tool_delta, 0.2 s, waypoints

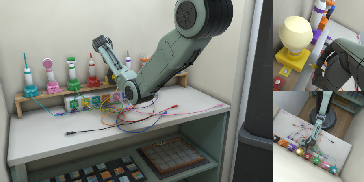R -117 420 1230, -22 97 11, 90 16 40, 0, tips 23 44 128, 26 67 130, 8 55 74, -13 52 66. Base. Camera 533, -1 35 94, 100 2 0

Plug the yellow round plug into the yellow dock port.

R500500500500500500501t502509495i501491495m499500501r500500501 B500500500
